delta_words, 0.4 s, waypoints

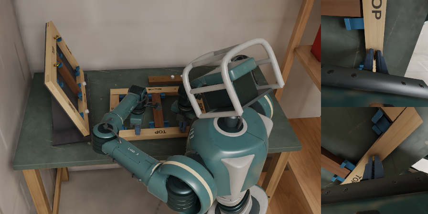R 141 1110 1090, -1 100 0, 87 1 -50, 3. L -54 1112 1067, 0 100 -1, -10 -1 -99, 8. Base. Camera 1149, 3 67 74, 100 -4 0

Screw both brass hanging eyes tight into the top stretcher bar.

R right 3 down 2 away 1 tipright 1 open 2 L left 1 tipaway 0 open 21 B500500500
